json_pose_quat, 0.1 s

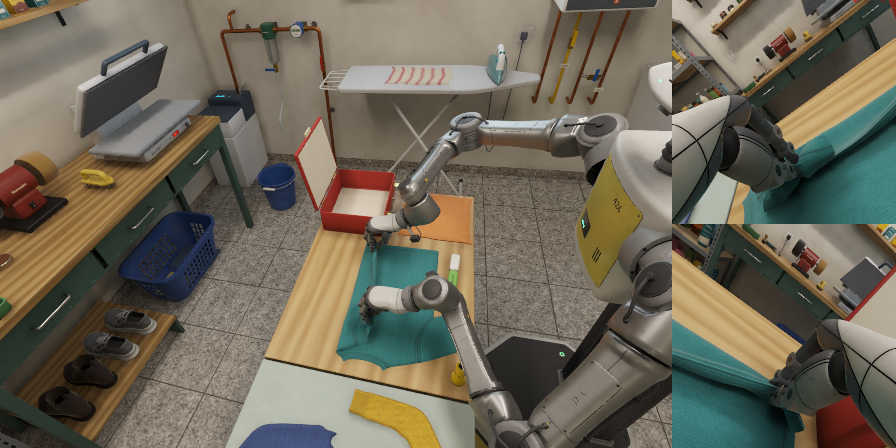R 668 -121 44, 25 0 -97, 97 0 25, 0, tips 17 40 136, 25 52 135, 7 52 136, -11 51 132. L 628 140 56, 36 0 -93, -93 1 -36, 0, tips 17 -42 135, 26 -55 136, 9 -54 136, -11 -51 132. Base. Camera 487 705 934, 25 -69 -67, -96 -25 -10
{"right": {"position": [0.668, -0.121, 0.044], "rotation": [0.089, 0.702, 0.701, 0.089], "gripper": 0.000, "thumb": [0.017, 0.040, 0.136], "index": [0.025, 0.052, 0.135], "middle": [0.007, 0.052, 0.136], "ring": [-0.011, 0.051, 0.132]}, "left": {"position": [0.628, 0.140, 0.056], "rotation": [0.132, -0.693, 0.697, -0.130], "gripper": 0.000, "thumb": [0.017, -0.042, 0.135], "index": [0.026, -0.055, 0.136], "middle": [0.009, -0.054, 0.136], "ring": [-0.011, -0.051, 0.132]}, "base": [0.000, 0.000, 0.000]}

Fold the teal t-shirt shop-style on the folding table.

{"right": {"position": [0.663, -0.119, 0.039], "rotation": [0.109, 0.699, 0.697, 0.113], "thumb": [0.019, 0.059, 0.129], "index": [0.023, 0.043, 0.131], "middle": [0.006, 0.046, 0.133]}, "left": {"position": [0.624, 0.139, 0.047], "rotation": [0.137, -0.692, 0.696, -0.137], "thumb": [0.023, -0.084, 0.112], "index": [0.019, -0.031, 0.123], "middle": [0.005, -0.039, 0.128], "ring": [-0.011, -0.052, 0.132]}}
